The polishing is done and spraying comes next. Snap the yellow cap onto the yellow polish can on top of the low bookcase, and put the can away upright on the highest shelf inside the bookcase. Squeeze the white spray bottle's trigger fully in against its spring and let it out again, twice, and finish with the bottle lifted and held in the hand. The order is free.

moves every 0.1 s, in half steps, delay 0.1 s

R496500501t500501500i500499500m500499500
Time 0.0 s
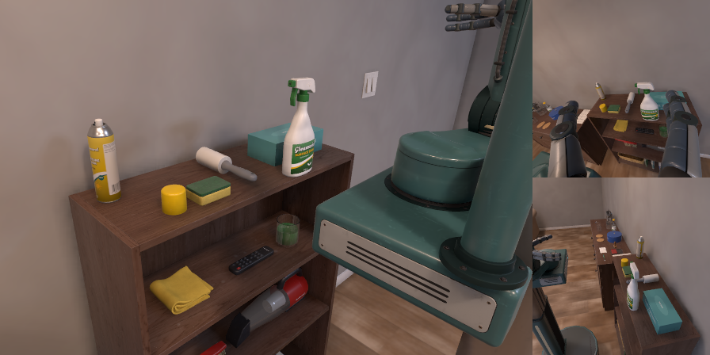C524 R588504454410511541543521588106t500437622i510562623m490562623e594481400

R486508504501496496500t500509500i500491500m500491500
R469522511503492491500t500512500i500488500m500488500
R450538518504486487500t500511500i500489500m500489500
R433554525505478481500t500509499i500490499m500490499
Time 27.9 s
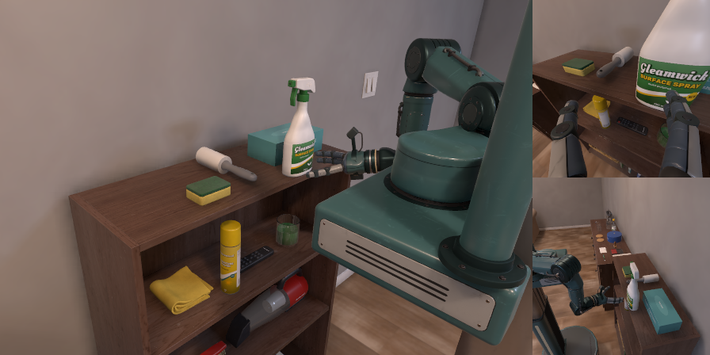C524 R535594485408522531532499595106t500437623i510563623m490562623e588524464

R519396519503526520500
R517402519503528520500
R515410518503530520500
R511426517503526518500
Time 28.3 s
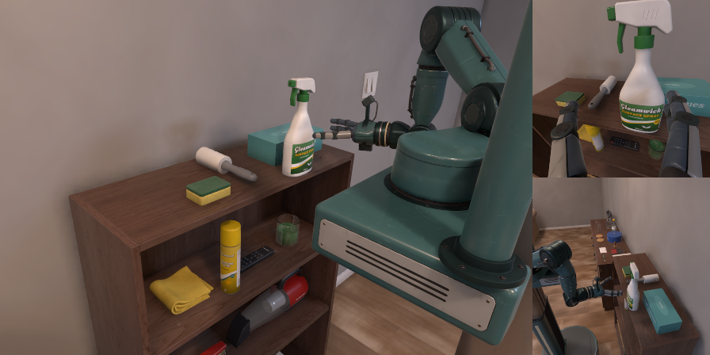C524 R541569490414508551552504586106t500437623i510563623m490562623e589506455

R508448511502520512500
R503468508501512508500e490482500
R500486502
hold
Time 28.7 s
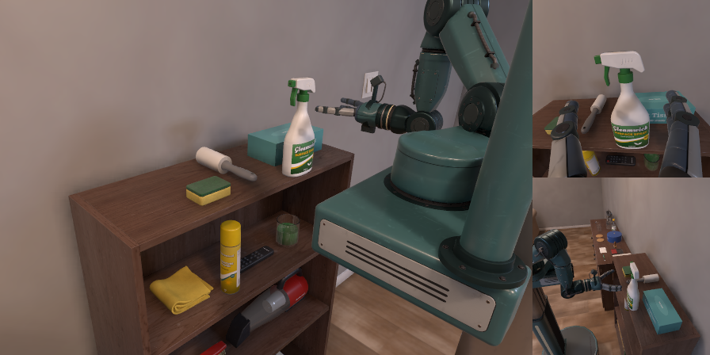C524 R543559492421500562562507578106t500437623i510563623m490562623e588501453

hold
hold
hold
hold
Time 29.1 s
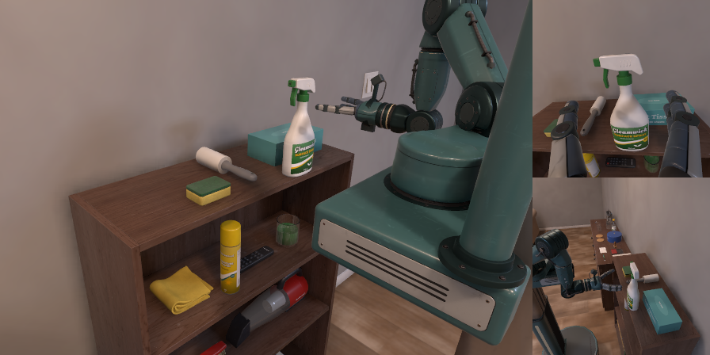C524 R543559493421500562561507579106t500437623i510563623m490562623e588502453

R496500501
hold
R496500499
hold
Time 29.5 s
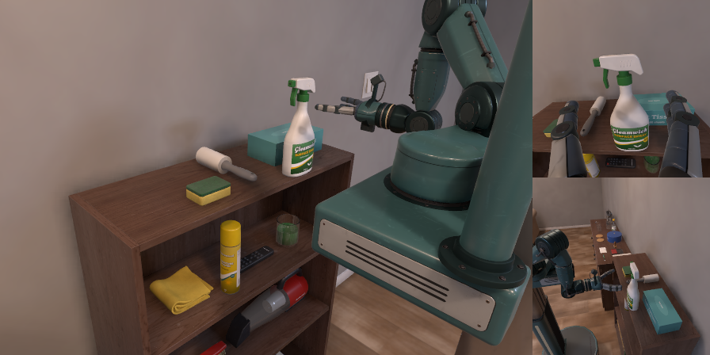C524 R542559493421500562562507578106t500437623i510563623m490562623e588502453

hold
hold
R479502509500504500500t500508500i500491500m500491500
R459504521502506500500t500509501i500497501m500497501
R444506531502506498500t500512503i500491503m500491503
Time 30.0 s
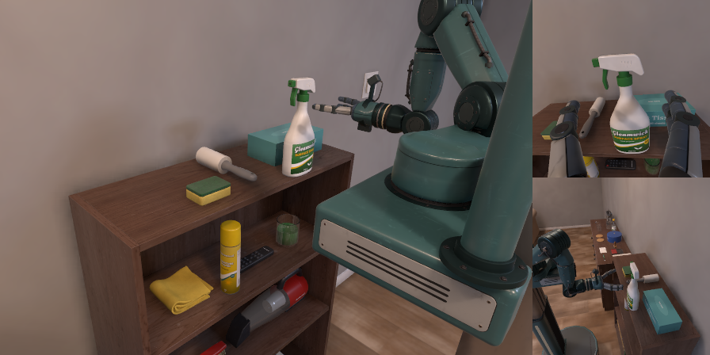C524 R539560495423500563563507577100t500443623i510557624m490557624e583502455

R439508536500508498500t500502499i500496500m500496500
R449506533500508500500i500497499m500497499
R460502527500506500500t500498498
R469500523500506500500t500501499i500498499m500499499
